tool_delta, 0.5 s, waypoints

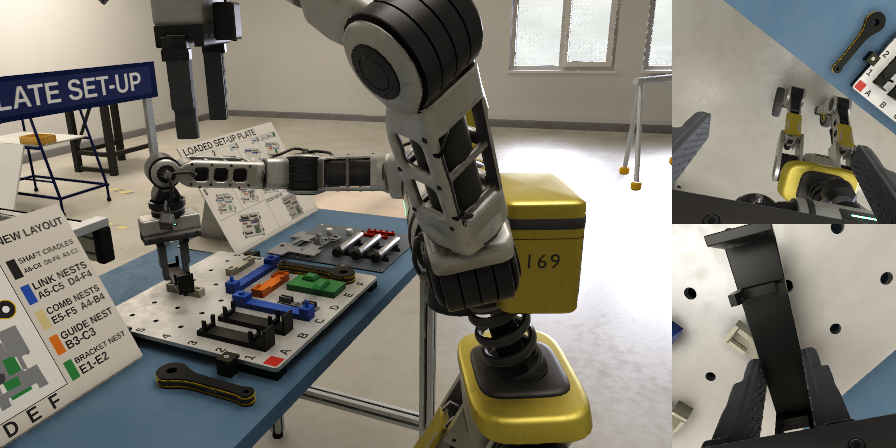R -339 463 1135, 0 100 0, -89 0 -45, 29. L -143 90 649, 0 100 0, 6 0 100, 110. Base. Camera 1403, -1 31 95, 100 4 0

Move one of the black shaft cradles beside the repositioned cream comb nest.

R425429502500500572491 L500500500
